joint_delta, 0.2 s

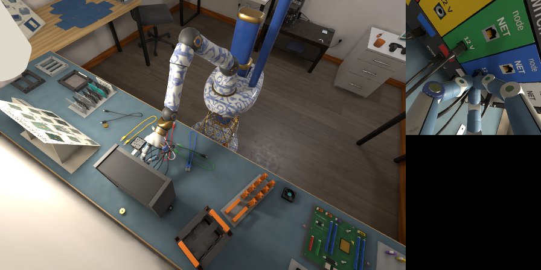R joints 35 44 27 104 6 -21 34, 721 -129 129, 84 -7 -53, 19 -88 42, 2, tips 0 -8 146, 6 3 145, -9 7 146. Torso joints 514. Base. Camera 937 221 953, -49 -18 -85, -45 89 7

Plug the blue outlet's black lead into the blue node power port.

R503498501507499497501498t500507496i493496496m508494495 B500500500
